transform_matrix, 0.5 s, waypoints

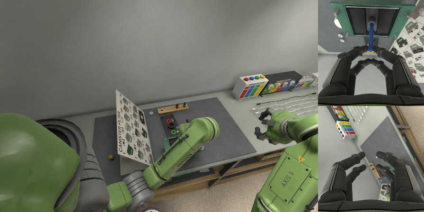R 540 -176 1216, 64 4 -76, -76 -3 -65, 25, tips 18 -20 147, 18 20 146, -18 20 147, -18 -20 147. L 500 103 1034, 41 32 -85, -64 77 -2, 7, tips 18 10 147, 18 -12 147, -18 -6 146, -18 6 146. Base. Camera 103 36 1642, 60 31 -74, 46 -89 0
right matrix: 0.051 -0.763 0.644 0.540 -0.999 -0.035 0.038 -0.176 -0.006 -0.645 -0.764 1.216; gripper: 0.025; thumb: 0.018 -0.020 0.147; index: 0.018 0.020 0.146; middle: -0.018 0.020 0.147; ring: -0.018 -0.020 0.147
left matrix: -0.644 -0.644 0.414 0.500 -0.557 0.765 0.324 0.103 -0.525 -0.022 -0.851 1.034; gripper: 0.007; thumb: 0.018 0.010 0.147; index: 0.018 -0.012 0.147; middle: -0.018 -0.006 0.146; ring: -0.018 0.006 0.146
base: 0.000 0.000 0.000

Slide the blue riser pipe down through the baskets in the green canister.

right matrix: 0.051 -0.763 0.644 0.540 -0.999 -0.035 0.037 -0.176 -0.006 -0.645 -0.764 1.216; index: 0.018 0.020 0.147; middle: -0.018 0.021 0.147
left matrix: -0.644 -0.643 0.415 0.500 -0.556 0.766 0.323 0.103 -0.526 -0.023 -0.850 0.993; gripper: 0.000; thumb: 0.018 0.004 0.144; index: 0.018 -0.002 0.144; middle: -0.018 0.000 0.143; ring: -0.018 0.000 0.143
base: 0.000 0.000 -0.001
